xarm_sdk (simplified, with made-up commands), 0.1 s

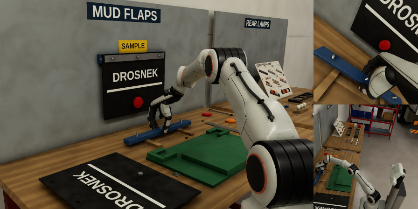R 775 -404 35, 0 -1 -100, 100 -1 0, 33, tips 22 40 176, 34 94 178, 10 94 178, -14 57 86, -30 57 77. Base. Camera -114 525 460, 68 -69 -23, -71 -70 1
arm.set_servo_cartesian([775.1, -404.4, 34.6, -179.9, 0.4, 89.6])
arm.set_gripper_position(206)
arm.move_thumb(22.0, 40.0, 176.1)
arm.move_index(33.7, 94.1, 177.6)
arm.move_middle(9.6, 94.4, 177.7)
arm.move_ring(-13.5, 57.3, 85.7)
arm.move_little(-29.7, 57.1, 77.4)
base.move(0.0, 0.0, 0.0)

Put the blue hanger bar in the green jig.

arm.set_servo_cartesian([761.4, -403.8, 53.1, -180.1, 0.5, 89.6])
arm.set_gripper_position(112)
arm.move_thumb(27.7, 89.3, 154.1)
arm.move_index(30.3, 68.8, 168.8)
arm.move_middle(7.1, 67.8, 166.0)
arm.move_ring(-14.6, 58.1, 82.8)
arm.move_little(-29.6, 57.8, 75.2)
base.move(-0.1, -0.1, 0.0)
